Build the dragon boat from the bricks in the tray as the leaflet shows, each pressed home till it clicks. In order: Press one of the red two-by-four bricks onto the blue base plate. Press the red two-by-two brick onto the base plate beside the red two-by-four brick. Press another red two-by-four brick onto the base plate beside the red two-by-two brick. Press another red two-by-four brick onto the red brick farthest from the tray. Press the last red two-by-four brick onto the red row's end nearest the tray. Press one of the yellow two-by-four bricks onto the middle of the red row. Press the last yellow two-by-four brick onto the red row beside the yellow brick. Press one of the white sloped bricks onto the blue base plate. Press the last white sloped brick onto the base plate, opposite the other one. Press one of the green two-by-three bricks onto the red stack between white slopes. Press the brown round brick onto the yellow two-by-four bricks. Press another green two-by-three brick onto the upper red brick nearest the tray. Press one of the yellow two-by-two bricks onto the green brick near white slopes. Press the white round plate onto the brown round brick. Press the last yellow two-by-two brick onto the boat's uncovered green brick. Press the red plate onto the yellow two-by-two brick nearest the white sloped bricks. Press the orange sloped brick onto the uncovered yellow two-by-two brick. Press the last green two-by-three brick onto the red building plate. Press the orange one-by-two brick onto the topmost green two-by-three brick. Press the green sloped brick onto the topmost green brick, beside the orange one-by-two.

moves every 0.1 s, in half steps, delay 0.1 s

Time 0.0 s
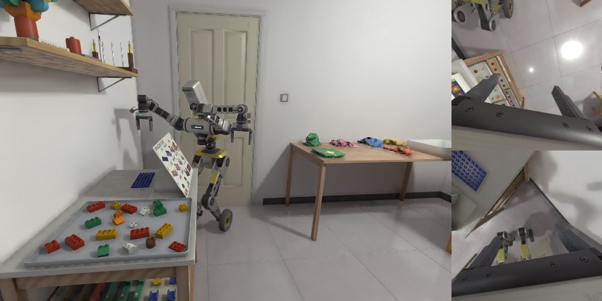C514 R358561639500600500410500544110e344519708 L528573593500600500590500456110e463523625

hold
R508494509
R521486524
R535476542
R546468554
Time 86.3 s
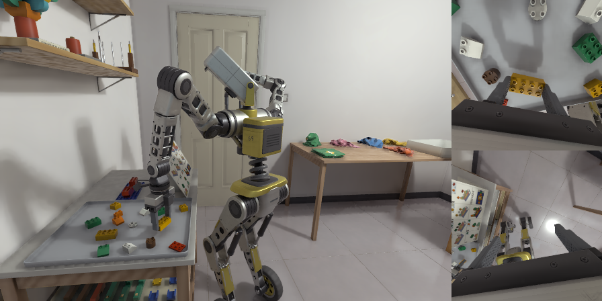C514 R515518606500600500576500566110e585483609 L442611429500600500539500592062e462486422

L431472571500528500500
L425480571500528500500
L423486571502528500500e462528495
L421490571502528500500e456538495
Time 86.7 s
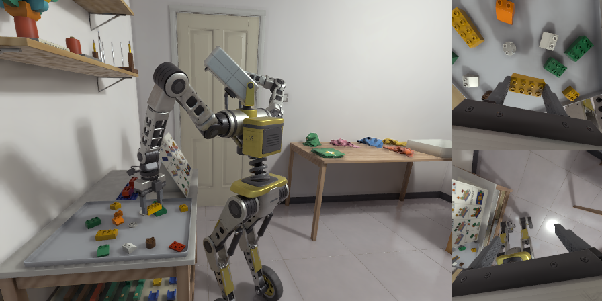C514 R515518606500600500576500566110e585483609 L427605445500600500557500582062e456489423

L419492571500528502500e450544499
L419496569500528502500
L419496569500528500500
L421498571500528500500
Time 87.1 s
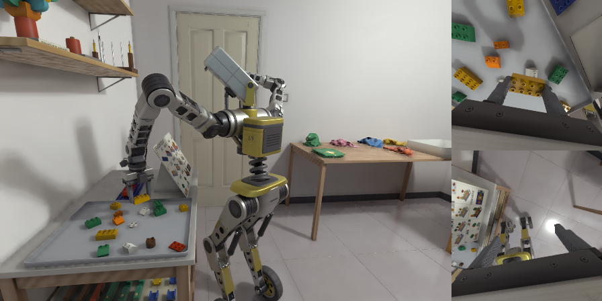C514 R515518606500600500576500566110e585482609 L409603460500600500573500568062e444499424

L425498575500528500500
L428500577502528502500
L432502581502528502500
L436502586500528500500
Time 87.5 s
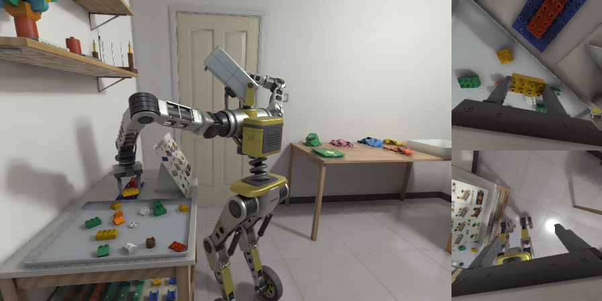C514 R515518606500600500576500566110e585482609 L393603476500600501586499551062e431515429

L444504590500528500500
L451506593500528502500
L461508598500528502500
L471510598500526502500
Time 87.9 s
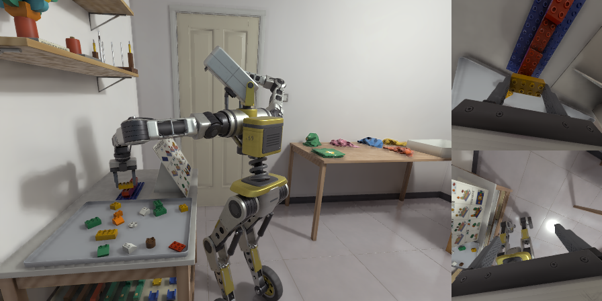C514 R515518606500600500576500566110e585482609 L381604496501600500595499532062e421537440

L482516593500522502500
L488520583500520500500
L494524558500514500500
L500526532500508500500
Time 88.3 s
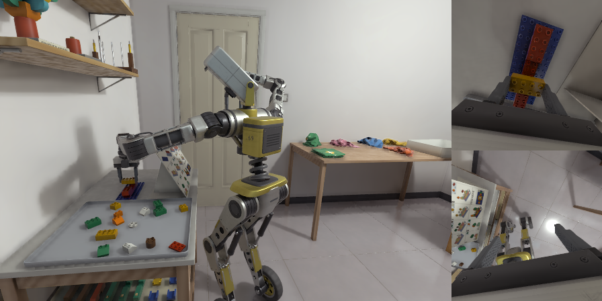C514 R515518606500600500576500566110e585482609 L378608515501600500599499516062e416550455

L501520512
L500512504
hold
hold
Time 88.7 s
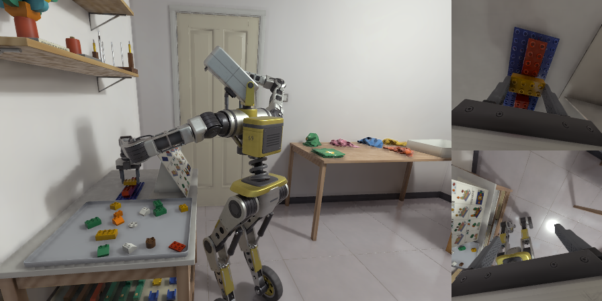C514 R515518606500600500576500566110e585482609 L378611518501600500599499514062e416551457

hold
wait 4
L500504502502500502500
L500508504
L500510502502498502500
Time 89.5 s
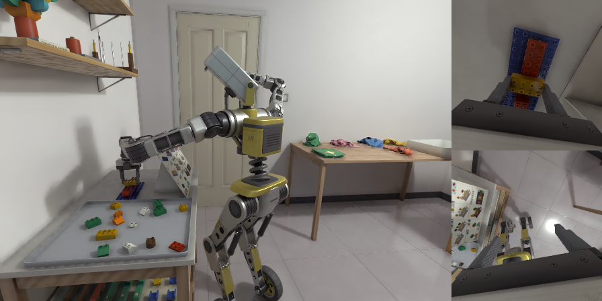C514 R515518606500600500576500566110e585482609 L378612518500600501599500514062e416552457

L500512500
L502518500500500500500
L502526498498500498500
L504532496
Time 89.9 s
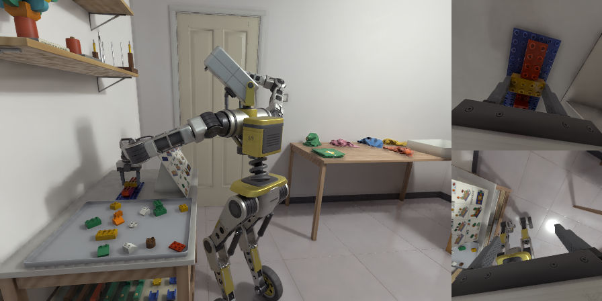C514 R516518606500600500576500566110e585482609 L378614518499600501599500515062e416552457

L504540494498500498500
L506542494
hold
L506542494
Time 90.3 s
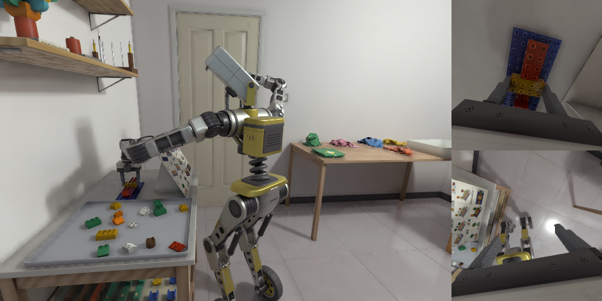C514 R516518606499600500576500566110e585482609 L378615518500600501599500515062e416553457

hold
L504540494
L502522496
L500504498498500500514
L500500500500500500500
hold
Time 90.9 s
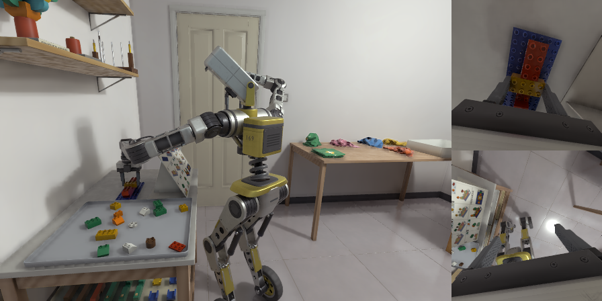C514 R515519606500600500576500566110e585483609 L378615518500600501599500515075e416552457

hold
hold
hold
L500486500
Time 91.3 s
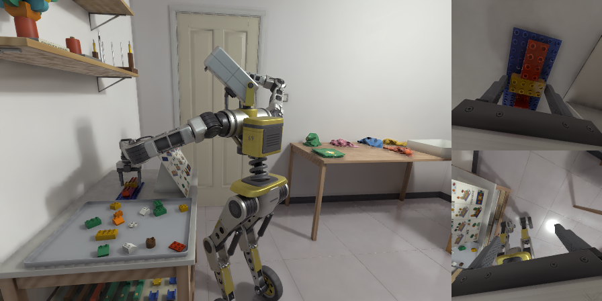C514 R515518606500600500576500566110e585482609 L378615518500600501599500515076e416552457

L500472498
L503466488
L506470472
L510480443
